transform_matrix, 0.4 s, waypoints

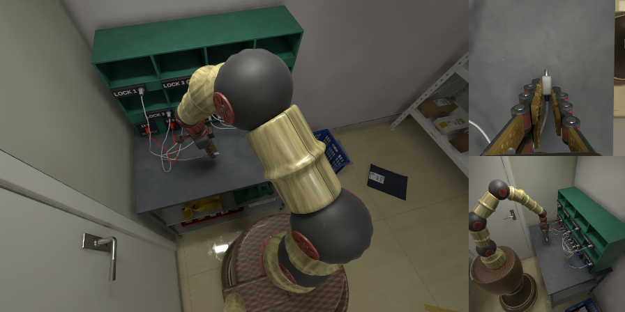R 515 151 918, 1 -20 -98, -100 -1 -1, 12. Base. Camera 42 177 1697, 48 -13 -87, -26 -97 0
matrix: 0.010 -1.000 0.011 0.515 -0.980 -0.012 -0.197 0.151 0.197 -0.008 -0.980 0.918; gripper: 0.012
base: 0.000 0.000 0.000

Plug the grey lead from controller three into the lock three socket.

matrix: 0.580 -0.806 0.117 0.558 -0.788 -0.591 -0.171 0.171 0.207 0.007 -0.978 1.020; gripper: 0.000
